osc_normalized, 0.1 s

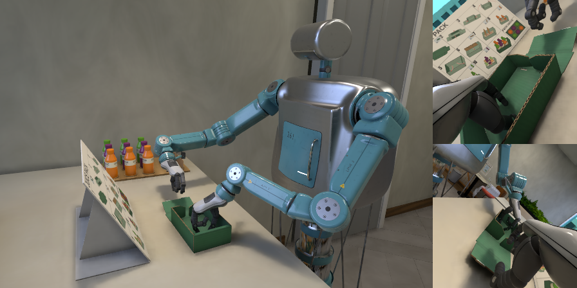R 481 -229 902, -1 31 -95, -4 95 31, 27, tips 16 18 106, 16 77 107, 6 44 74. L 462 -14 867, 1 -2 -100, -96 27 -1, 13, tips 18 -28 124, 15 -69 125, 6 -43 74. Base. Camera 787 809 1408, -39 -88 -27, -92 40 2

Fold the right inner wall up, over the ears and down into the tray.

[0.000, 0.000, 0.000, 0.000, 0.000, 0.000, 0.25, 0.006, -0.038, 0.050, -0.006, 0.050, 0.056, 0.000, 0.000, 0.000, 0.000, 0.000, 0.000, 0.000, 0.000, 0.000, 0.47, -0.009, 0.007, 0.000, 0.000, 0.000, 0.000, 0.000, 0.000, 0.000, 0.000, 0.000, 0.000]
